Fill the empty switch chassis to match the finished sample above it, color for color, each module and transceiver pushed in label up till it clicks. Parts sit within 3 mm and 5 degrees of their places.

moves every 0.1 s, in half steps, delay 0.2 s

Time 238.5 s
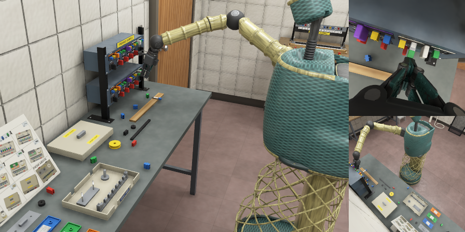C528 R457704774467594512535500594000e591617779

R473496508
R469498511
R469498511
R468498509
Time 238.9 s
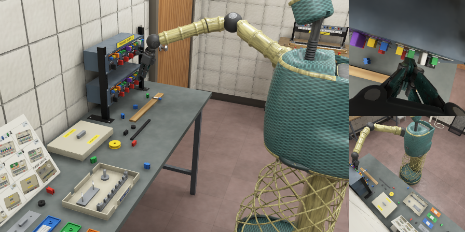C528 R454704776469594511535500593000e587621777

hold
hold
R486500503
R504500495
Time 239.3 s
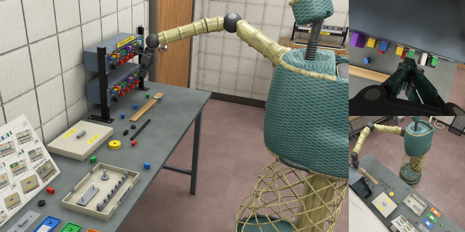C528 R454704776471595511536500593000e586621777

R529504488e538484524
R552508478499498502519e543488528
R564520476e543488526
R565536477e538492524
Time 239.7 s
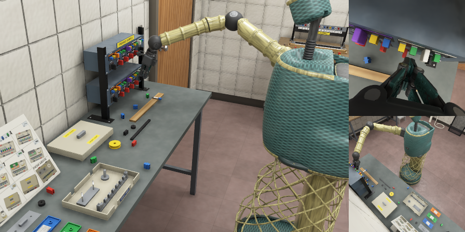C528 R457705774467594512535500594000e590618779

R561548477e532496522
R556550479499500497500e527500518
R553548476e521502513
R554548474e520504515
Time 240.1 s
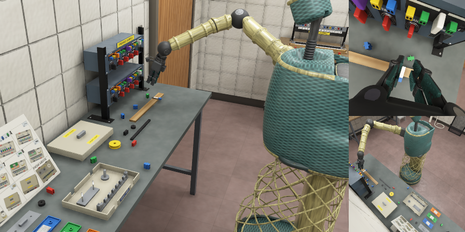C528 R471713769467594512535500594025e599616784

R553548476e520504515
R549546479e517504511
R542538482e513506510
R531526487
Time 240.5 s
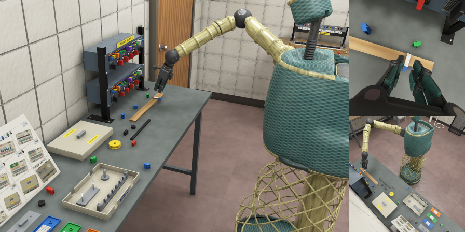C528 R482724764467594512535500594025e604616788

R519516490501500498500
R511510494
hold
hold
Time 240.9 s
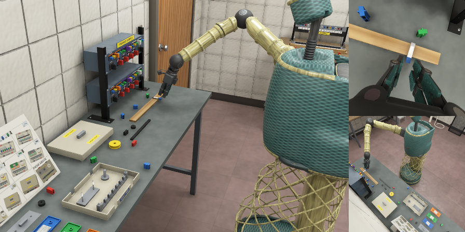C528 R488729762468594512535500594025e606617789

hold
R497520503500502500500
R491540505
R491542505500502500500e485524500
R497528501
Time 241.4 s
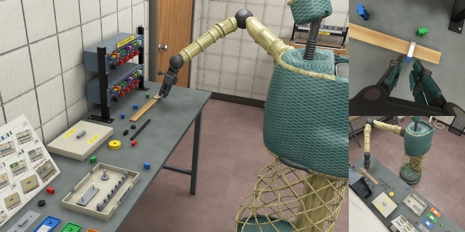C528 R488731762468594512536500593025e605617789

R502516501
R501508498
R499506497
hold
